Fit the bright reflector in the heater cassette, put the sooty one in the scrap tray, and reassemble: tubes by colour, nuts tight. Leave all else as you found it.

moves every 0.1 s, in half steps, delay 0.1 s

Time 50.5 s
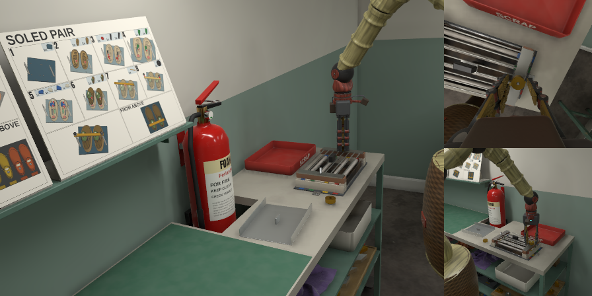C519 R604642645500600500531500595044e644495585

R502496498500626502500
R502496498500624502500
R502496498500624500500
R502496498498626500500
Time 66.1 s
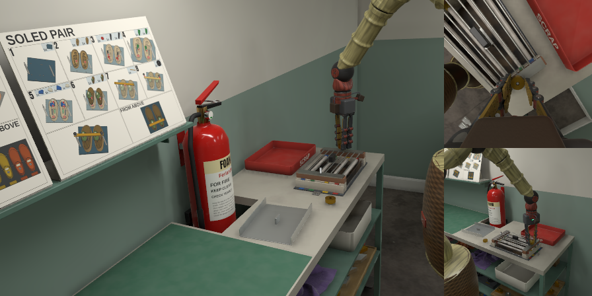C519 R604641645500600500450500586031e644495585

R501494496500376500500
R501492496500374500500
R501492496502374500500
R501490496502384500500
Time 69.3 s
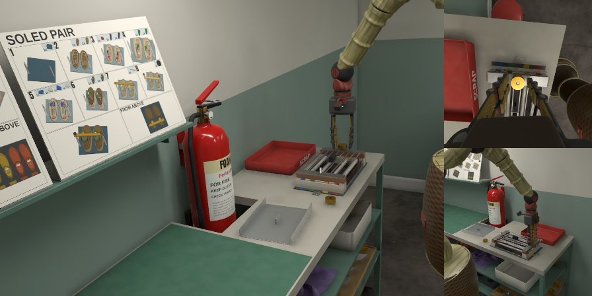C519 R604641645500600500586500450043e644495585

R502498498498626502500
R502498498498626502480
R502496498500626500500
R502496498500626500500
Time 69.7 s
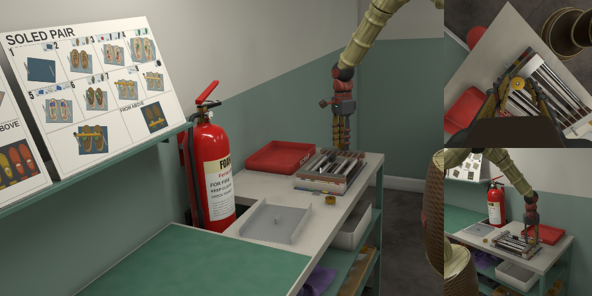C519 R604641645500600500514500401043e645495585

R500496498500624500500
R502496498500608502500
R502496498500526500500
R502496498500436500500
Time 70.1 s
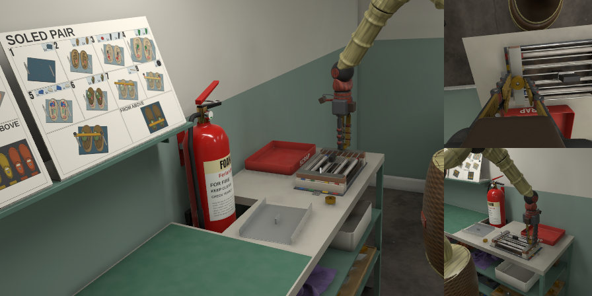C519 R604641645500600500440500420032e644495585

R502496498500386500500
R502496498502376500500
R502496498502376500500
R502496498502376500500
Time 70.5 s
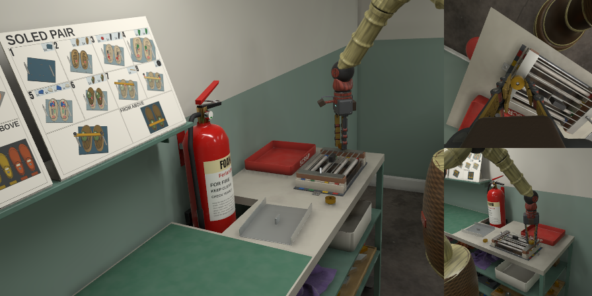C519 R604641645500600500513500401031e644495585

R502496498502376500500
R502496498502376500500
R500496498502376500500
R500496498502374500500
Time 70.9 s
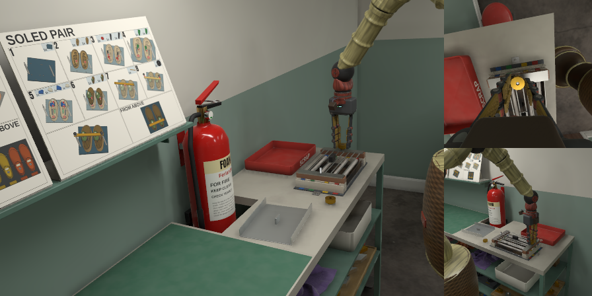C519 R604641645500600500585500447031e644495585

R500496498500374500500
R500496498500376500500
R500496498500376500500
R500496498502376500500
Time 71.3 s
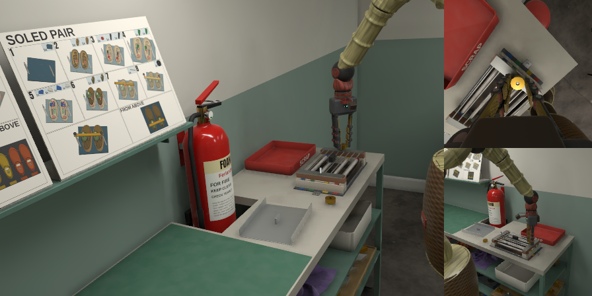C519 R604641645500600500595500532031e645495585

R499496496502376500500
R499496496502376498500
R499496496502376498500
R499496496502374500500
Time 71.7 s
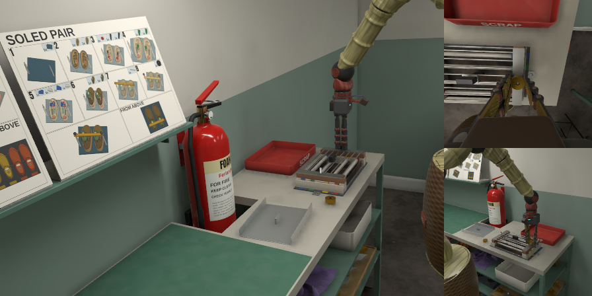C519 R604641645500600500535500594031e645495585

R499496496502374500500
R501496496502376500500
R501498496502376500500
R501496496500376500500
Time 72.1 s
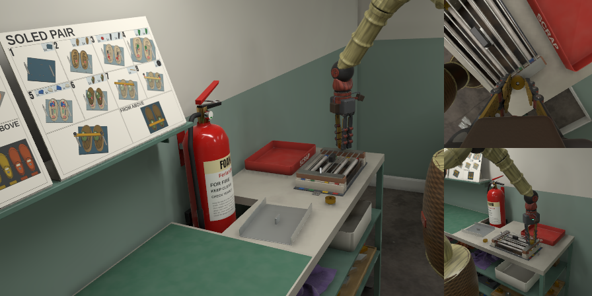C519 R604641645500600500450500586031e644495584

R501496496500376498500
R501494496500376498500
R501492496500376500500
R501490496500384500500
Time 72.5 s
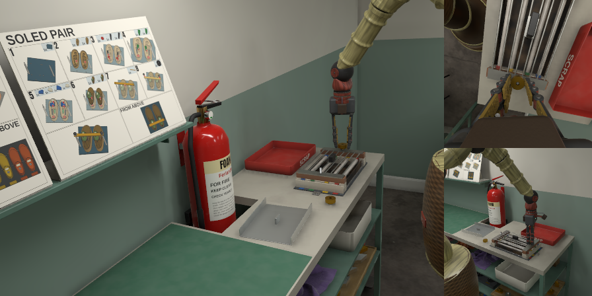C519 R604640645500600500401500516031e644495584

R504492497500424500500
R502494498
hold
hold
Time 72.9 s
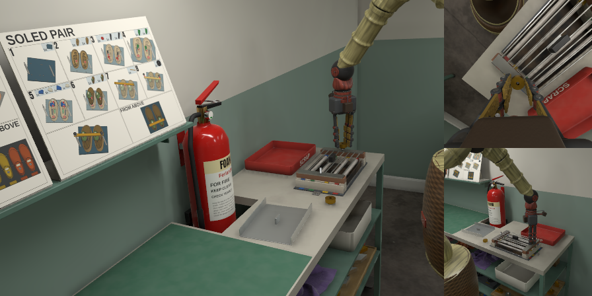C519 R604640645500600500404500472031e645494584

R502484498
R502470498
R502460498
R504460497500504500500
R514466502500528500500
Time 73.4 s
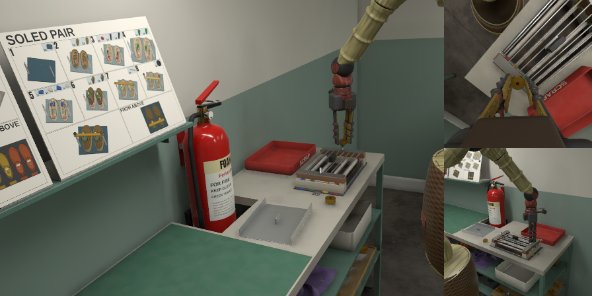C519 R604635645500600500404500472031e646492582

R526476510500558500500
R535494515500582500500
R539510515500594500500
R536518513500598500500
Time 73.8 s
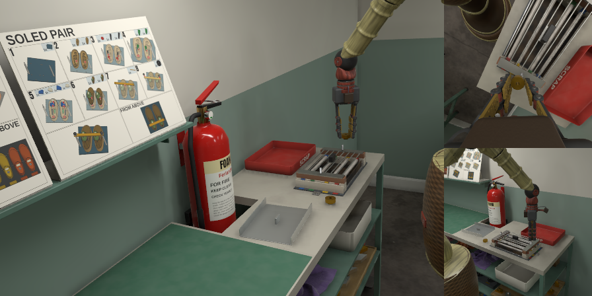C519 R608631647500600500400500507031e649490581

R534520513500600500500
R532520512500602500500
R534520511500602500500
R534520511502602500500
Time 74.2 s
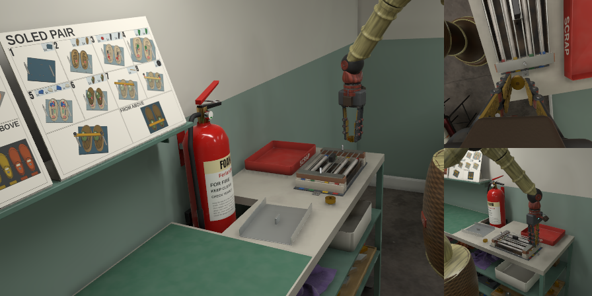C519 R616637650500600499436500577031e651493586

R532522512502602500500
R532524512500600500500
R534526513500600502500
R537530515500600502500
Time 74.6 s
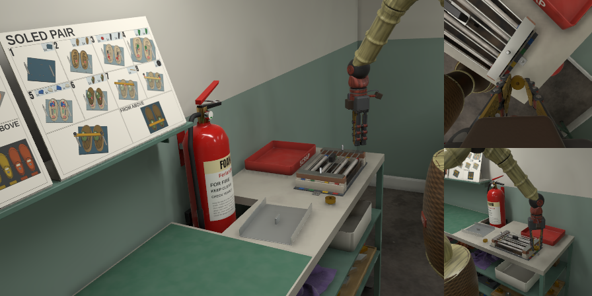C519 R622641653500600500494500600031e653495589

R536534513500596500500
R534544511500580500500
R525548508502562500500
R517542504502534500500
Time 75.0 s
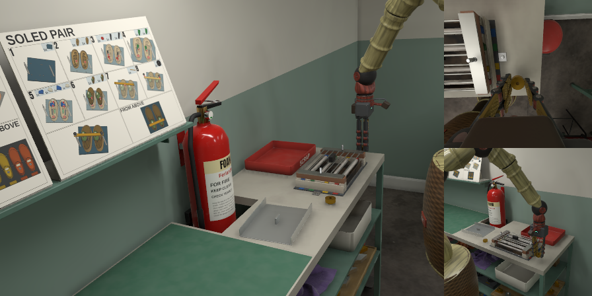C519 R630651656500600500561501579031e654501596

R506526501502512500500
R502512498
R499502496500500500500
R501500496
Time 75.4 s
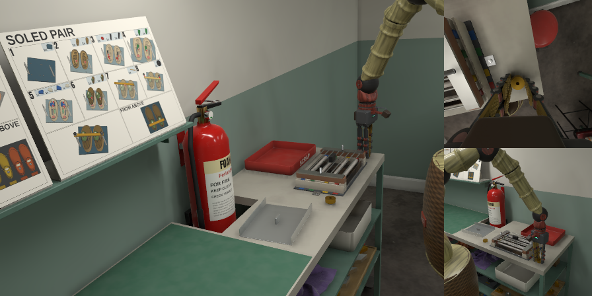C519 R631656657500600500569500573031e654503598

hold
R502496498
hold
hold
hold
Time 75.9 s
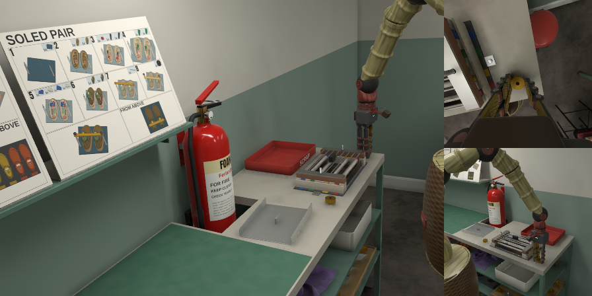C519 R631656657500600500569500573031e654503598

R500498498500500500514
hold
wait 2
R502496498
hold
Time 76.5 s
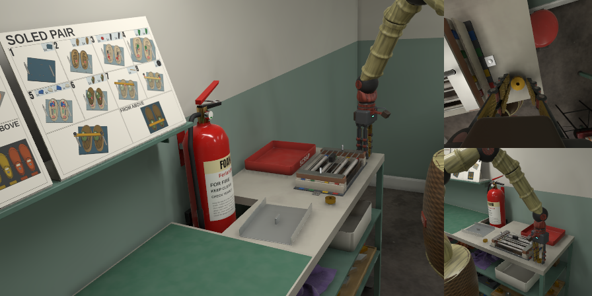C519 R631656657500600500569500573044e654503598

hold
hold
R502480498
R499460496500500500483
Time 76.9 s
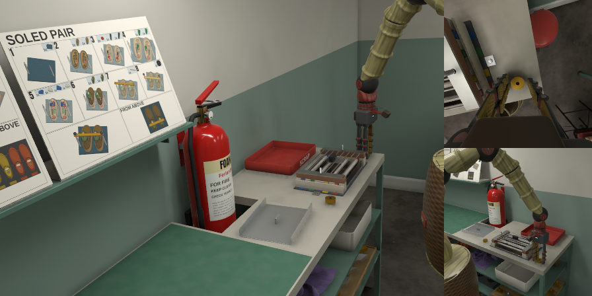C519 R631656657500600500569500573045e654503598

R492436489500494500500
R483426478500482500500
R458424460500456500500
R436432438500430500500
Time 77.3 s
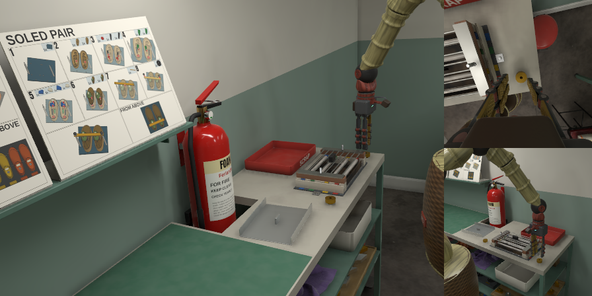C519 R628644654500600500562500579045e655496591

R425446430500412500500
R425460430500406500500
R428472434498404500500
R430476433498402500500
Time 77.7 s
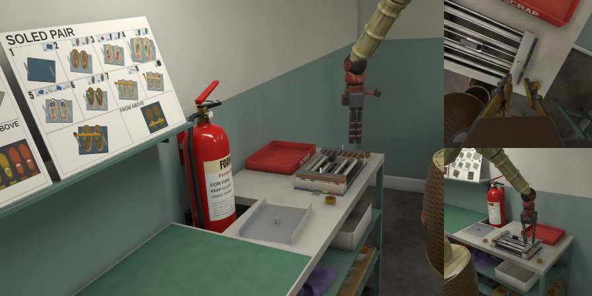C519 R613634641500600501505499600028e652489579

R430476433498402500500
R427476432500404500500
R423484430500408500500
R427498430500414500500
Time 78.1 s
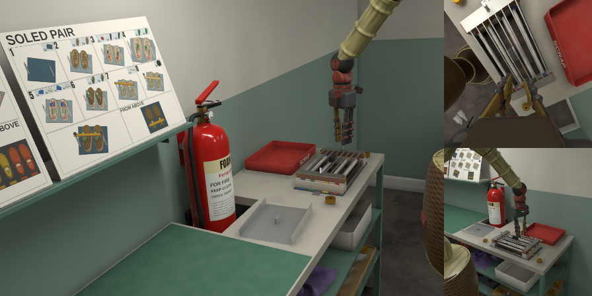C519 R598630627500600501440500580028e647486571

R446518447498440500500
R469530470498468502500
R490524489498488502500
hold
